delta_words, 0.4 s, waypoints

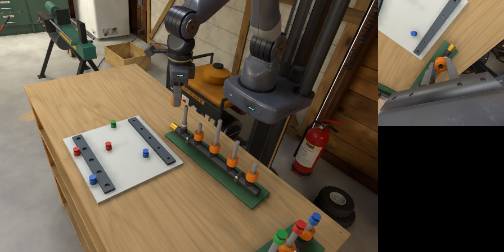R 1 410 673, 0 100 0, -9 0 100, 29. Base. Camera 577, 6 60 80, 100 -10 0

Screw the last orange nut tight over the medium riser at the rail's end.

R right 29 up 6 away 11 ccw 27 close 29 B500500500
